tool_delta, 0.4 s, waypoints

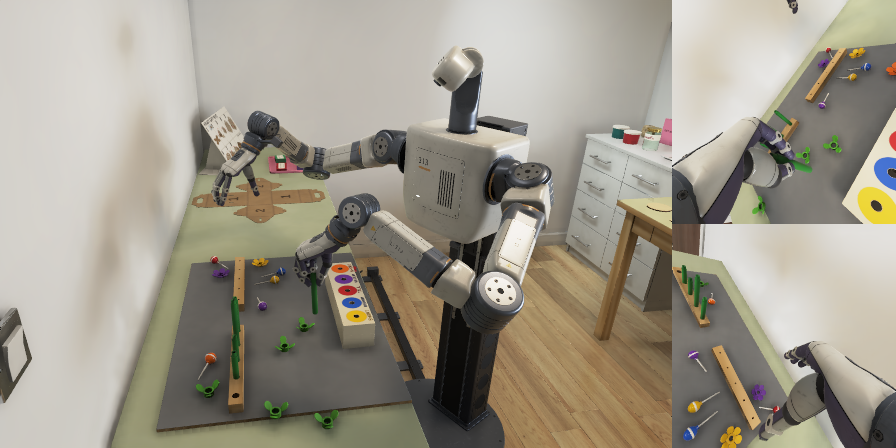R -280 526 1362, 0 100 0, -78 0 -63, 96, tips 15 -12 123, 21 106 124, 4 106 125, -13 107 122, -28 104 102. L -44 597 1011, -1 100 0, 96 0 -28, 4, tips 15 -37 125, 23 -54 125, 6 -59 126, -10 -43 57, -22 -41 52. Base. Camera 806, 0 41 91, 100 -1 0

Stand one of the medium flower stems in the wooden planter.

R500500500500500500500 L606550510499501534496t499493498i500501500m500507497r500500500l500500501
